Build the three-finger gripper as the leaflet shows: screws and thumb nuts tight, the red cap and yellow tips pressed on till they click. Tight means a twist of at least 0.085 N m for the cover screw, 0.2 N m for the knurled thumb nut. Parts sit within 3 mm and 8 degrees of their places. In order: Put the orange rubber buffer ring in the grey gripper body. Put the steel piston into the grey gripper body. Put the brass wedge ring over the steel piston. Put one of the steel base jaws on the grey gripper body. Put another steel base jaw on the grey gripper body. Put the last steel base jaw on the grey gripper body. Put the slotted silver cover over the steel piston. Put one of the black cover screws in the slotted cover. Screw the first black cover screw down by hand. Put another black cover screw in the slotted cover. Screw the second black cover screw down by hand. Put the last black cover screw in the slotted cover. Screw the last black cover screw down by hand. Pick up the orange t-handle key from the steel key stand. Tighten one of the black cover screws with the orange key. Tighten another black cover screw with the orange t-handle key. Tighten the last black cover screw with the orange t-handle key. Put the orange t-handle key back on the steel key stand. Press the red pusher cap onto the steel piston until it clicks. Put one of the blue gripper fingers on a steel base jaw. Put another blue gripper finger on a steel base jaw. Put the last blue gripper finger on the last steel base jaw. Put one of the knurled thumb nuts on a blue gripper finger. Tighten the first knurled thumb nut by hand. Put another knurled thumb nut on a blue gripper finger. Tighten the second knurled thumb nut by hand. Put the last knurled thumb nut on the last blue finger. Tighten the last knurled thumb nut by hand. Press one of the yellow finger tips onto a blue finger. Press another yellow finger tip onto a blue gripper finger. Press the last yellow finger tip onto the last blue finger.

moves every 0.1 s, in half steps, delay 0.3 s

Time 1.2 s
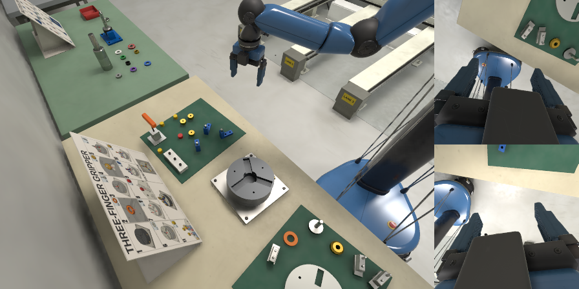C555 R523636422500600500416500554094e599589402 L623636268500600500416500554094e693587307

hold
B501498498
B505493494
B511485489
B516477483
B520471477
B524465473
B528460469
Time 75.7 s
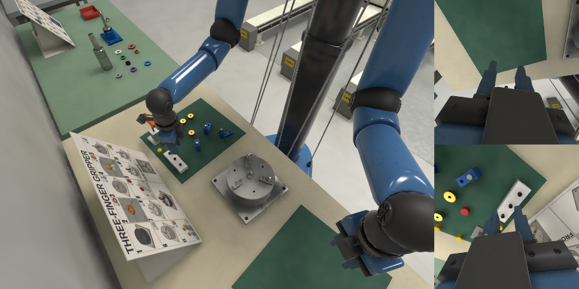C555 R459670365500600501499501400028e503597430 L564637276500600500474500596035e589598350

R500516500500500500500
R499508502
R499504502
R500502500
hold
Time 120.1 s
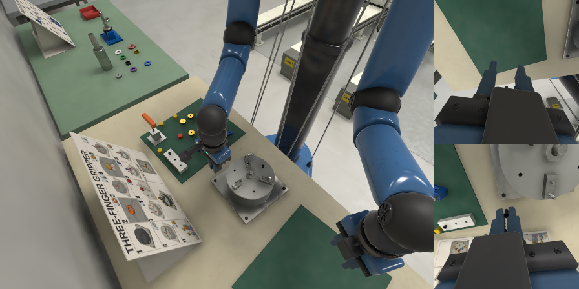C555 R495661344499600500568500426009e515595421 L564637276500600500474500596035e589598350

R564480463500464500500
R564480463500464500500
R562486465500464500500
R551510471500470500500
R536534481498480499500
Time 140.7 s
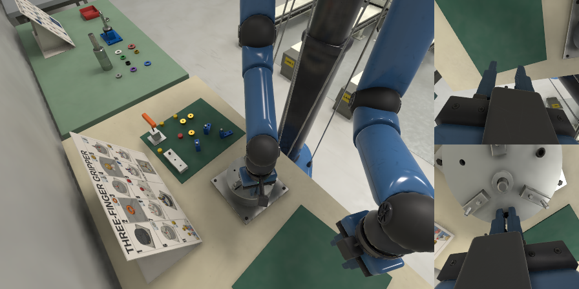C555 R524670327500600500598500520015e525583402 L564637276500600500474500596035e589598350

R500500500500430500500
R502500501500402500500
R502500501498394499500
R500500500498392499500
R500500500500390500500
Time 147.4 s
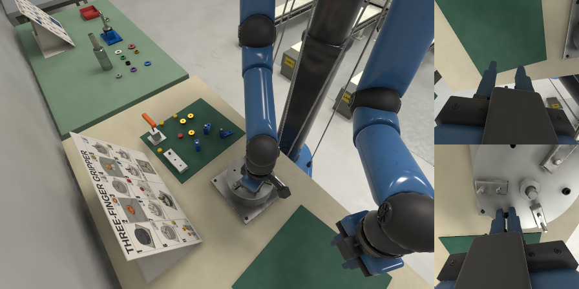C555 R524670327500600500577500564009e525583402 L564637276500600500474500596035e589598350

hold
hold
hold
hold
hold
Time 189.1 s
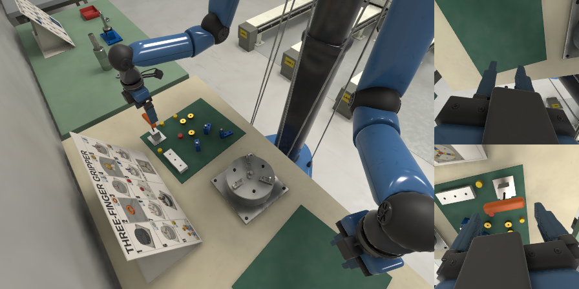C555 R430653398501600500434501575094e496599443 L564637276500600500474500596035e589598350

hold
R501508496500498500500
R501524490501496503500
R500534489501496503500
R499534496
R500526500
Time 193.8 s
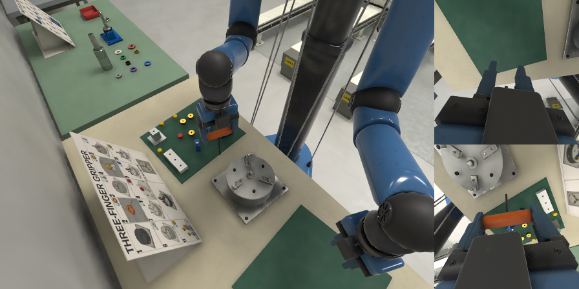C555 R501632352499600500409499459079e519598425 L564637276500600500474500596035e589598350

R506522496500496500500
R500516500
R499508502
R500504500
hold
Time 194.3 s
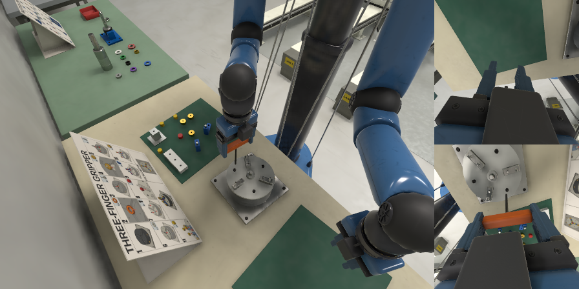C555 R510636347500600500415500447079e521597423 L564637276500600500474500596035e589598350

hold
hold
hold
R499504502500496500500
R499508502500492500500
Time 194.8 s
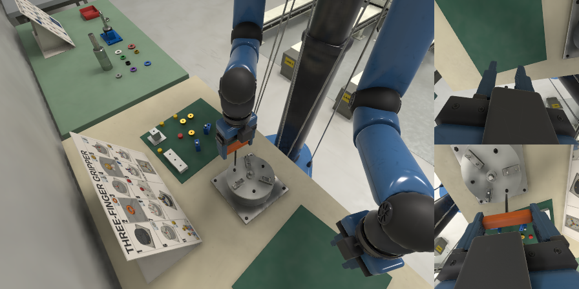C555 R510638347500600500415500447079e521597424 L564637276500600500474500596035e589598350

R500510500500490500500
R500510500500490500500
R500510500500490500500
R500510500500490500500
R500510500500490500500
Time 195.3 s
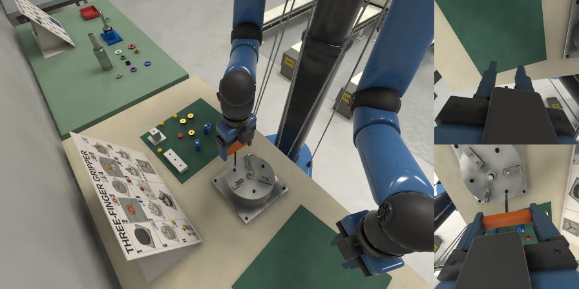C555 R509639347500600500419500442079e521597424 L564637276500600500474500596035e589598350

R500510500500490500500
R499510502500492500500
R499510502498492499500
R500508500498494499500
R501506498500496500500
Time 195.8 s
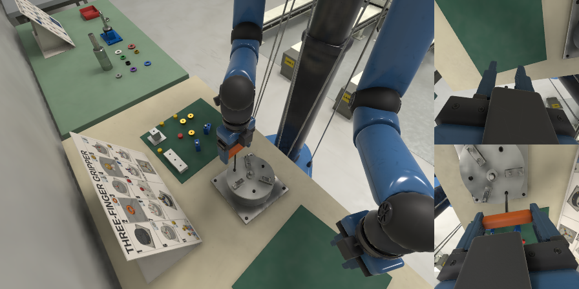C555 R509643347500600500425500434079e521598424 L564637276500600500474500596035e589598350

R500506500
R500506500
R500506500
R500506500
hold
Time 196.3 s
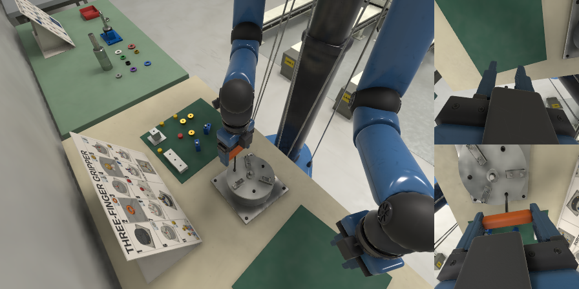C555 R509645347500600500427500431079e521598425 L564637276500600500474500596035e589598350

hold
hold
R500504500500542500500
R500504500500584500500
R500504500500598500500
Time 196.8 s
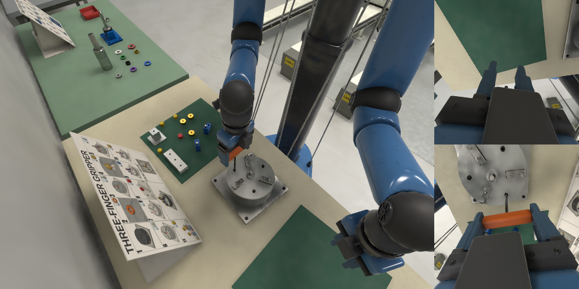C555 R509645347500600500427500431079e521598425 L564637276500600500474500596035e589598350

R500504500500600500500
R500504500500600500500
R500504500500600500500
R500504500500600500500
R502504501498600499500
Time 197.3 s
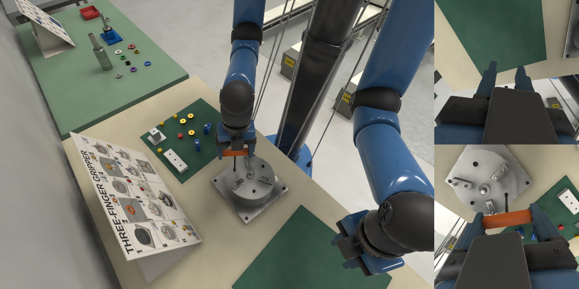C555 R509645347500600500400500503079e521598425 L564637276500600500474500596035e589598350

R502504501498600499500
R500504500499600497500
R500502500499600497500
R500502500501600498500
R503502499500600500500
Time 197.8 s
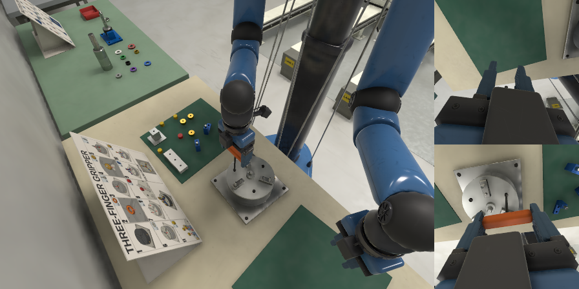C555 R509645347500600500453500588079e521598425 L564637276500600500474500596035e589598350

R503502499498592499500
R500504500498558499500
hold
R501502498
hold
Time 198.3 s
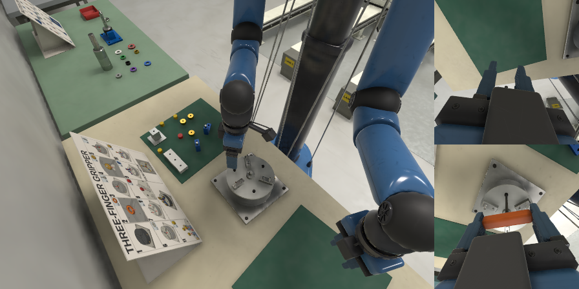C555 R509645347500600500528500596079e521598425 L564637276500600500474500596035e589598350

R501502498498500499500
R501502498498488499500
R501502498498478499500
R501498498498484499500
R501494498498494499500
R501488498
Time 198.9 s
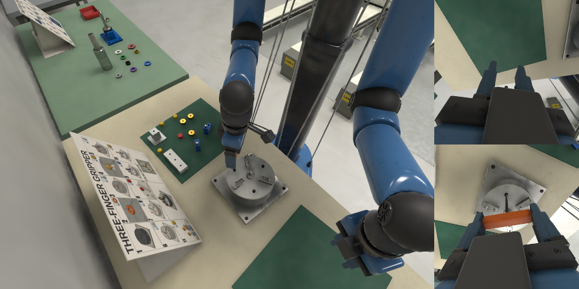C555 R509645347500600500526500597079e521598425 L564637276500600500474500596035e589598350

R501486498
R501488503
R501490503500492500500
R500494500500456500500
R500498500500420500500
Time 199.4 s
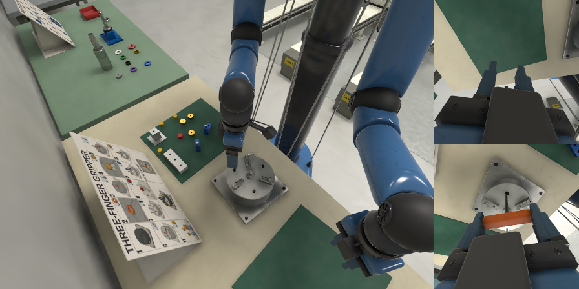C555 R509644346500600499521501598079e521598425 L564637276500600500474500596035e589598350

R499500502500404500500
R499500502500400500500
R500500500500400500500
R500500500499400502500
R500500500499400502500
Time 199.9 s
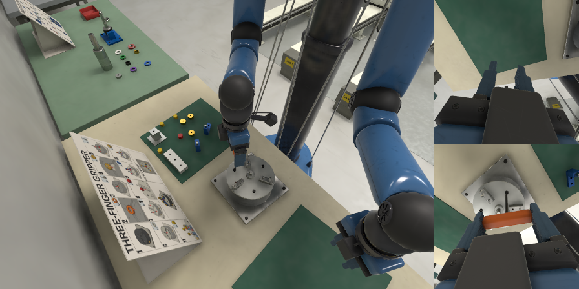C555 R509642347501600500470501595079e521598425 L564637276500600500474500596035e589598350

R500500500500400500500
R500498500500398500500
R503498499499404502500
R507494492499434502500
R515490482500466500500
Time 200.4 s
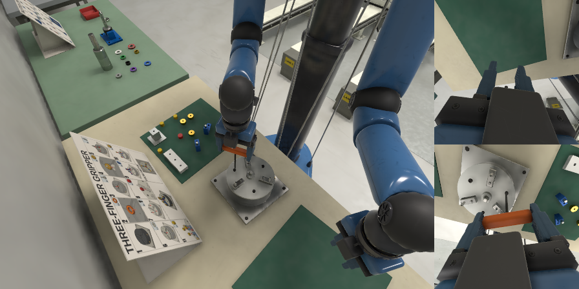C555 R509642347500600500404500530079e521598424 L564637276500600500474500596035e589598350

R523484470500474500500
R529478461500470500500
R532478458500468500500
R533478456500466500500
R533476456498466499500
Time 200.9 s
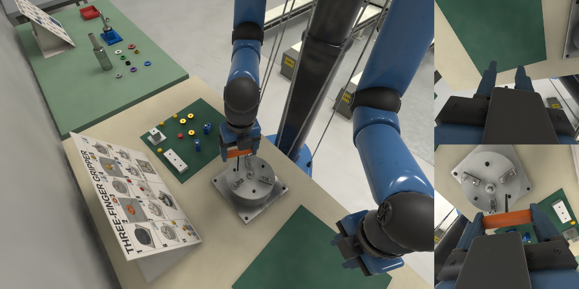C555 R512640343500600500404500473079e522596421 L564637276500600500474500596035e589598350

R531478460498468499500
R527490467500474500500
R519504477500482500500
R508512488500490500500
R503514497
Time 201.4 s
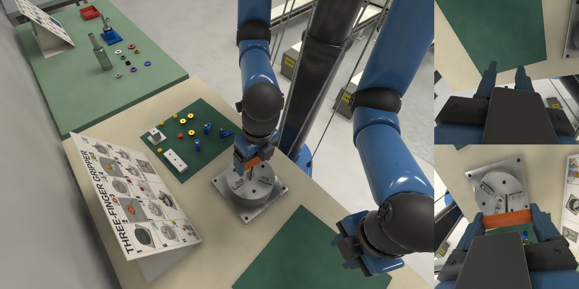C555 R522634330500600500419500442079e525588408 L564637276500600500474500596035e589598350

R500510500
R499506502
R500502500
R500502500
hold
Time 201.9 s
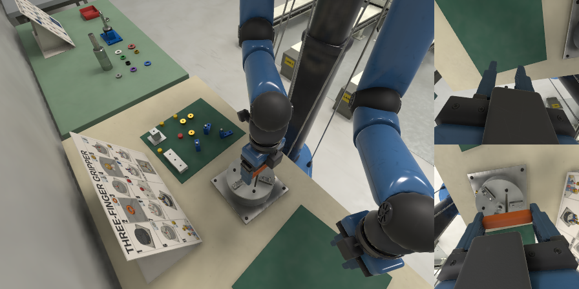C555 R524637327500600500423500437079e525587407 L564637276500600500474500596035e589598350

hold
hold
hold
R501500503
hold
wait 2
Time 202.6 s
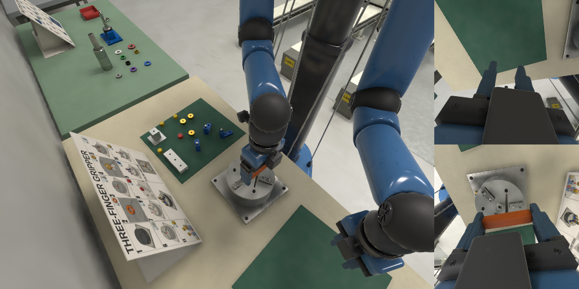C555 R524638327500600500422500437079e525587407 L564637276500600500474500596035e589598350

R500502500500496500500
R500506500500490500500
R500506500500490500500
R500506500500490500500
R500506500500490500500
R500508500500490500500
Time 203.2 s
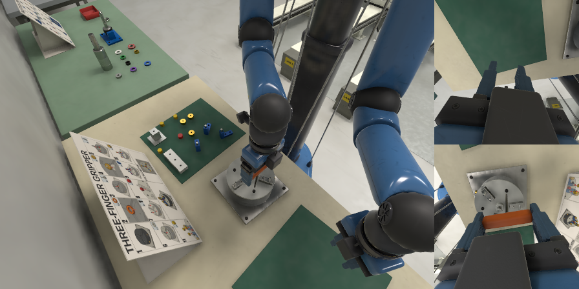C555 R524638327500600500425500434079e525587407 L564637276500600500474500596035e589598350

R500508500498490499500
R500506500498490499500
R500506500500490500500
R500506500500490500500
R500506500500490500500
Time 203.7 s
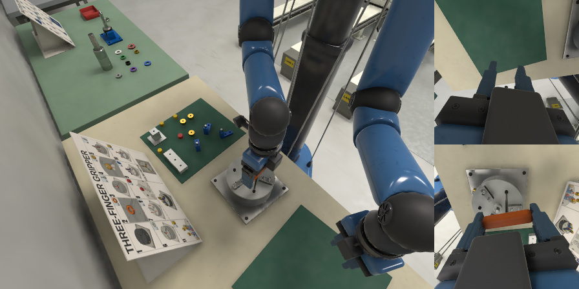C555 R524641327500600499432500427079e525587408 L564637276500600500474500596035e589598350

R500506500500490500500
R501506498500490500500
R500506500500492500500
R500506500500494500500
R500508500500496500500
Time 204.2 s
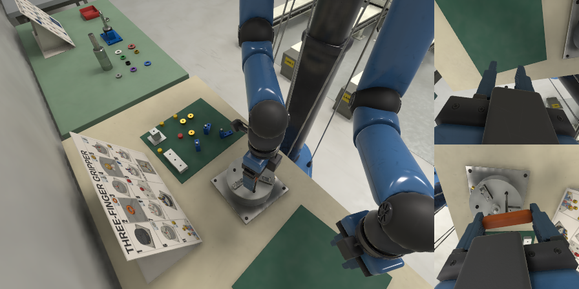C555 R524643327500600500440500420079e525587407 L564637276500600500474500596035e589598350

R500506500
R499506502
R499506502
R500508500
hold
